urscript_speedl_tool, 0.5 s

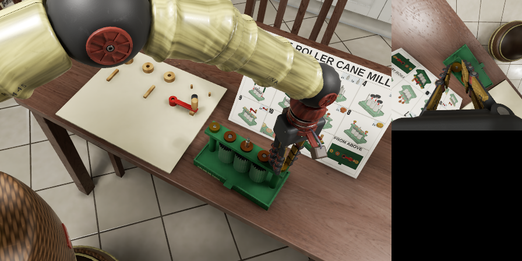R 228 741 428, 0 100 0, -94 0 -33, 28. Camera 898, 1 82 57, 100 -1 0

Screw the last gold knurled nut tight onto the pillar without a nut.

speedl(in_tool([0.001, 0.000, 0.000, 0.00, 0.00, 0.00]), a=5)
rq_move(221)
